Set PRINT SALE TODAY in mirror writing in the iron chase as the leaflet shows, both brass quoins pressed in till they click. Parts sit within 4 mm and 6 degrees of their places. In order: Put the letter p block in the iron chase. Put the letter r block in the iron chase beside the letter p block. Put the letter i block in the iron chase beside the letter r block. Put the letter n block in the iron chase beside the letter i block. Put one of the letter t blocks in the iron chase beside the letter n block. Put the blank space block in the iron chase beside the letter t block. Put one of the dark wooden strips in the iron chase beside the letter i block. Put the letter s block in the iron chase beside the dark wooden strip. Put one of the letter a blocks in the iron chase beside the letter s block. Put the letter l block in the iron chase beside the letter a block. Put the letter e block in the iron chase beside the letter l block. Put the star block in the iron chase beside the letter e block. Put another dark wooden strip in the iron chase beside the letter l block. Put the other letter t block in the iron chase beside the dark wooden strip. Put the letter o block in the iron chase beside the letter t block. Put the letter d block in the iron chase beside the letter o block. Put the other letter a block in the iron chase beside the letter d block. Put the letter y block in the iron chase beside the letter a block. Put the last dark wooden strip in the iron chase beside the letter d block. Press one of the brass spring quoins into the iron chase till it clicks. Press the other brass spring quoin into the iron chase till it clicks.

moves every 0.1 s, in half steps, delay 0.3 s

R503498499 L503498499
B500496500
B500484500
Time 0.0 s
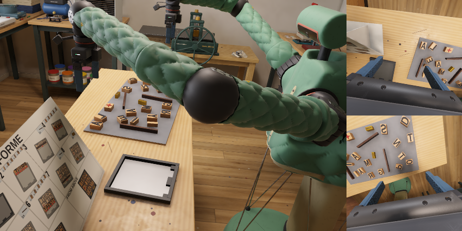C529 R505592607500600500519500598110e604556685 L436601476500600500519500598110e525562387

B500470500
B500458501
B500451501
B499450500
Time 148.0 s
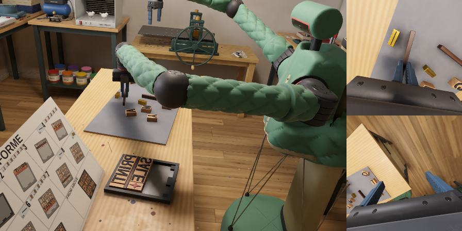C529 R482592703500600500540500592110e606562716 L455652567500600499600500506009e509589452

L540496368498506499500e543514394
L541498366498508499500e549512395
L543500367498508499500e555514396
L543498367498508499500e558520399
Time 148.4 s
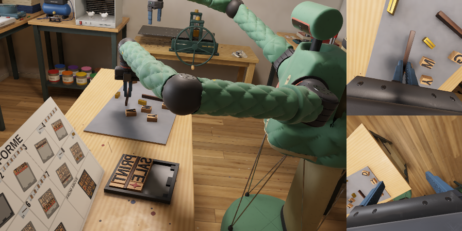C529 R482592702500600500540500592110e606563716 L461644546499600499600501503009e516585431

L541498366498506499500e563522402
L542500365498506499500e567522408
L539498370498508499500e572520413
L541498366496508498500e577520415
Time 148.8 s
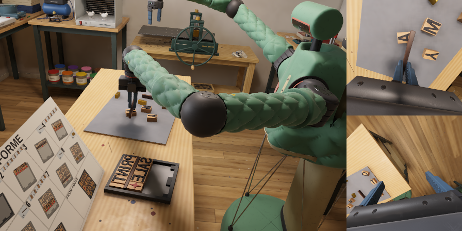C529 R482592703500600500540500591110e606563716 L469644519499600498600501497009e529587407

L542498369496508498500e581520420
L541498371498506499500e583526425
L540498368498506499500e590528426
L539500370498506499500e591528433
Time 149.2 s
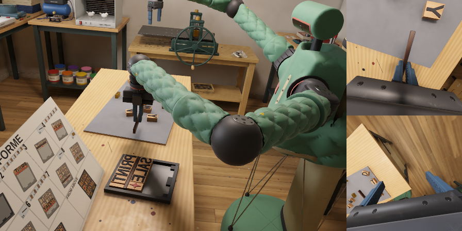C529 R482592703500600500540500591110e606563716 L477644491499600497600501492009e547591386

L540502373498506499500e588528443
L539510374498506499500e591528446
L536518386498506499500
L530524406498504499500
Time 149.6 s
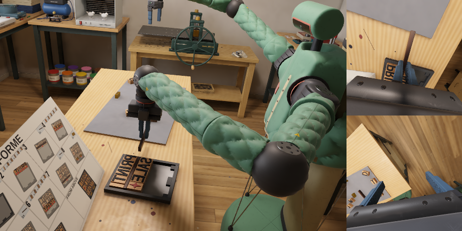C529 R482592702500600500540500591110e606563716 L485645464499600496599501487009e567596369

L524526427498504499500
L516522450
L510514469
L507506486
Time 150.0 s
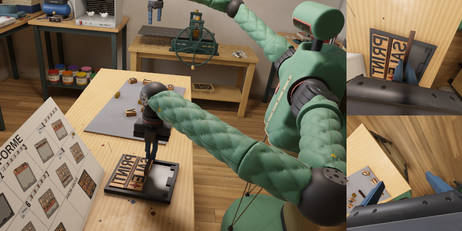C529 R482592702500600500540500591110e606563716 L493649439499600496599500483009e587603358

hold
hold
hold
hold
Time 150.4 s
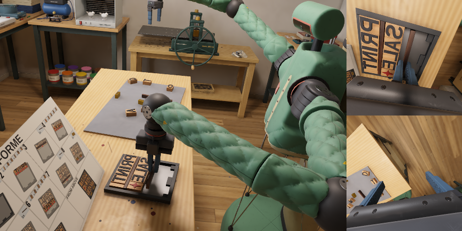C529 R482592702500600500540500591110e605563716 L495653432500600495598500482009e594606355

hold
L503496504
L502496505
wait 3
L502498501
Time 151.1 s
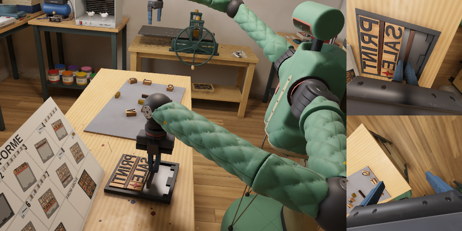C529 R482592702500600500540500591110e605563716 L495653432500600495598500482009e594605355

L503502499499502502500
L503506499
L502508501
L502508501
L502508501
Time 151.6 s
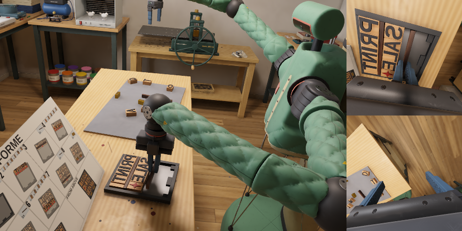C529 R482592702500600500540500591110e605563716 L495653432499600495598500481009e594606355

L504506502
L504504502
L503502504
L502498505
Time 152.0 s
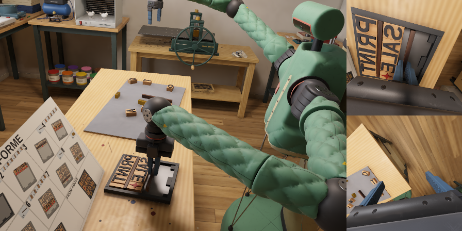C529 R482592702500600500540500591110e605563716 L495656432499600495598500481009e594606355

L504498506
L503498504503500499500
L504500502504500500500
L502500501507500499500
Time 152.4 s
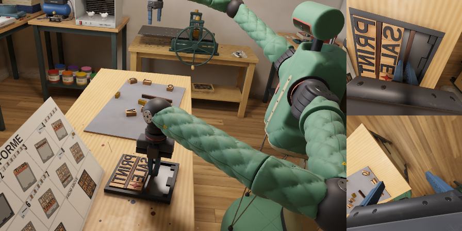C529 R482592702500600500540500591110e605563716 L495657432499600495598500481009e594606355

L502502501507500499500
L502504501
L503506499
L503506499
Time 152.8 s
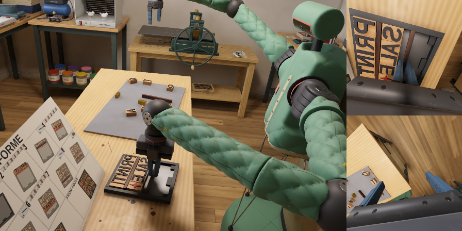C529 R482592702500600500540500591110e605563716 L495657433500600498598500481009e595606355

L502506501
L502504501
hold
hold
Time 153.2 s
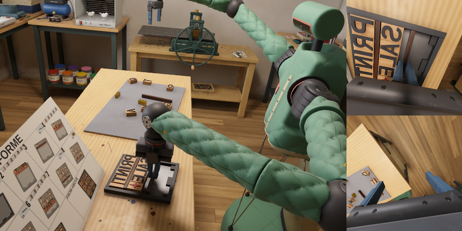C529 R482592702500600500540500591110e605563716 L495659432500600500598500481009e595607355

hold
L504496502500500500504
hold
hold
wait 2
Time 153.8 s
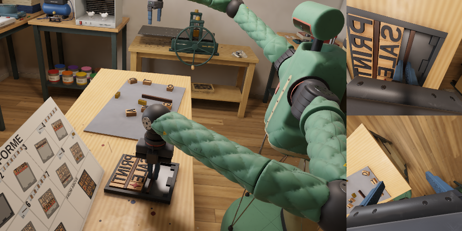C529 R482592702500600500540500591110e605563716 L495660432500600500598500481009e595607355

hold
L502490501
L502482501502500501500
L502478501
L506480501
L514486503
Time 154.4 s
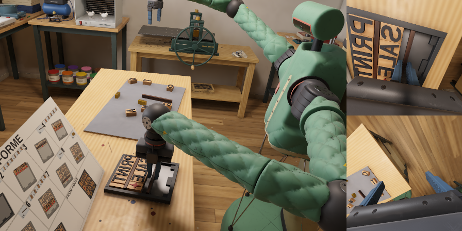C529 R482592702500600500540500591110e605563716 L495659432500600500598500481013e595607355

L524492501
L528498498
L529502496
L521512499
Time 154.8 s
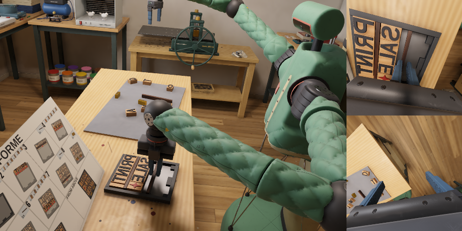C529 R482592702500600500540500591110e605563716 L497657432499600500598501481013e597607354

L511520501
L502522501
L499516502
L495508502
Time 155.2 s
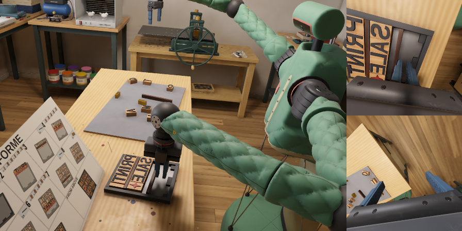C529 R482592702500600500540500591110e605563716 L501659432499600500598501481013e601608353

L488502503
L485498504
L484496506
L487496505
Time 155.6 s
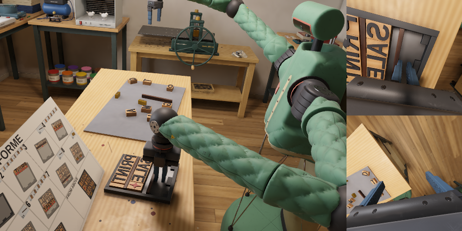C529 R482592702500600500540500591110e605563716 L500662432500600500598501481012e600608353

L489496504
L495496502
hold
L504496502
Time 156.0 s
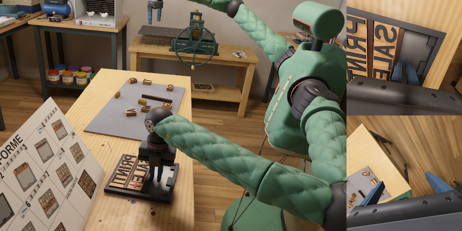C529 R481592702500600500540500591110e605563716 L497662432500600500598500481012e597608354

L506496501
hold
hold
L502496501
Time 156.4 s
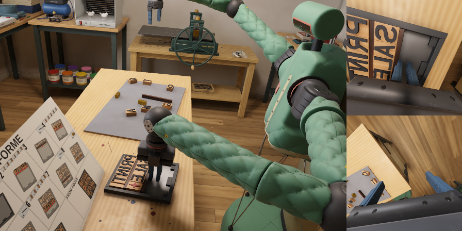C529 R482592702500600500540500591110e605563716 L496662433499600500598501481013e596608354

hold
L502494501
L502480501
L503460504
L501432516
L499416538e458474517
L494426577
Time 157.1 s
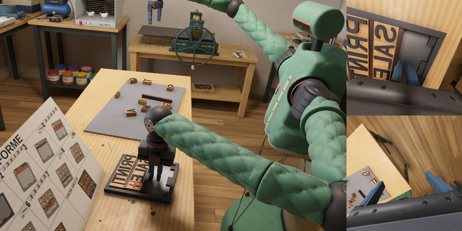C529 R482592702500600500540500591110e605563716 L497661432499600500598501481013e597608354

L490456611499500497540
L490482631499500497540
L490492635500500500540e392466557
L491496633502500501524e392464565
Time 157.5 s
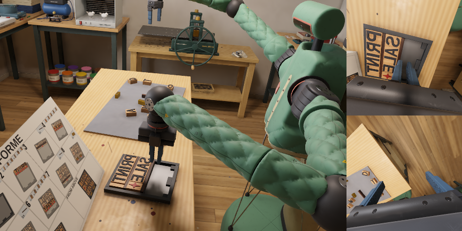C529 R482592702500600500540500591110e605562716 L496647440499600501598501481013e590603357

L490494635e388468574
L490496635e390470580
L489498632500502500500e394472584
L489498632e394478593
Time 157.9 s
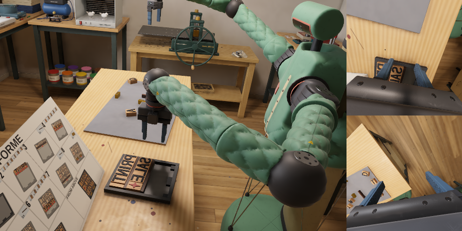C529 R481592702501600500540500592110e605563716 L493645468500600500598500481055e570597367

L489496632e398480599
L489498632e405478603
L489498632
L489496632
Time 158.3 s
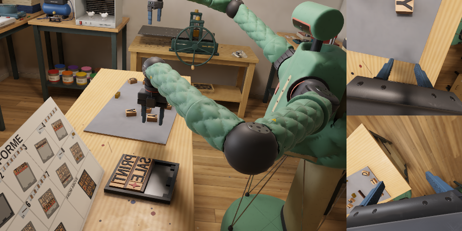C529 R482592702500600500540500591110e606563716 L490645497500600500598499481055e548590384

L489496632e420490619
L490498631e428490621
L489498632e433490628
L489498632e439498630
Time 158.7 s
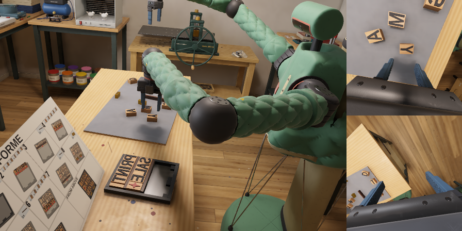C529 R482592703500600500540500591110e606563716 L488644525501600500598499481055e530586406

L489496632e446498634
L489496628502502501500e453504633
L490496631e459506634
L488498630e466508637
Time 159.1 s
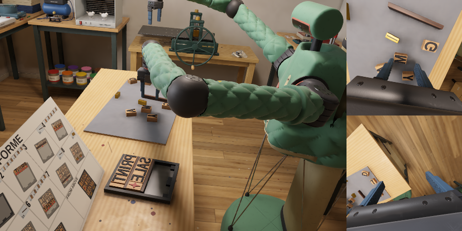C529 R482592703500600500540500591110e606563716 L485645554501600499598499481055e517583431

L488498634e472508644
L487498632e480512642
L489500628e487514641
L488510625e492522643
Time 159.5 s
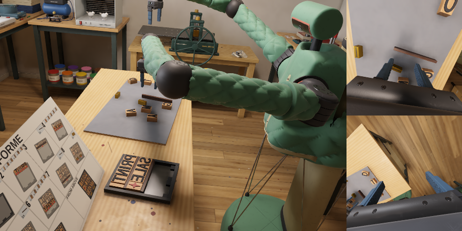C529 R482592703500600500540500591110e606562716 L482645582501600500598499480055e509582458

L488516616e498528637
L489522599e502534619
L493524574e504534591
R503494495 L495522551e504528573
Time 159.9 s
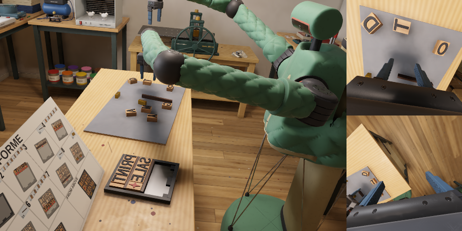C529 R482592703500600500540500591110e606562716 L480646610501600500598499480055e507583486

L497514530e503524553
L498504513
hold
L500496496500502500500
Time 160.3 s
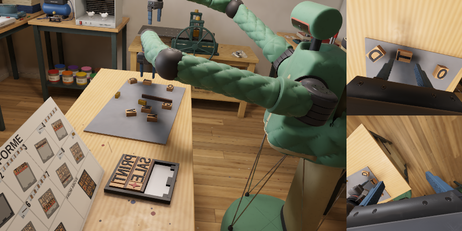C529 R482592703500600500540500592110e606562716 L478651627501600500598499480055e507587504

hold
L501498498500500500500
hold
hold
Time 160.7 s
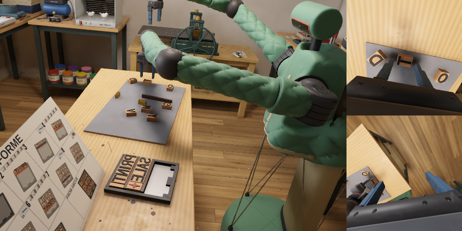C529 R482592703500600500540500591110e606562716 L477652629501600500598499479055e508587506

L503502495
L504508493501502503500
L503514495
L504514497
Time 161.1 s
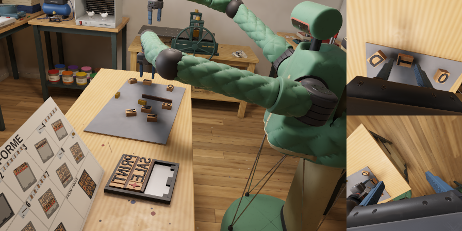C529 R482592703500600500540500591110e606562716 L477652630501600500598499479055e508588506

L503512499
L503508499
L501504498
hold
